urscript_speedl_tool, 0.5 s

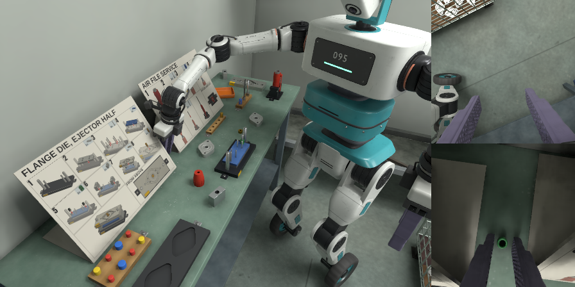R -198 688 874, -22 97 10, 43 0 90, 27. L 398 528 390, 0 100 0, -67 0 -74, 67. Base. Camera 706, 0 59 80, 100 1 0

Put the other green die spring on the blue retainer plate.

speedl(in_tool([0.001, -0.001, -0.007, 0.00, 0.00, 0.00]), a=5) # right
rq_move(255) # right
speedl(in_tool([0.000, 0.000, 0.000, 0.00, 0.00, 0.00]), a=5) # left
rq_move(122) # left
set_base([0.000, 0.000, 0.000])
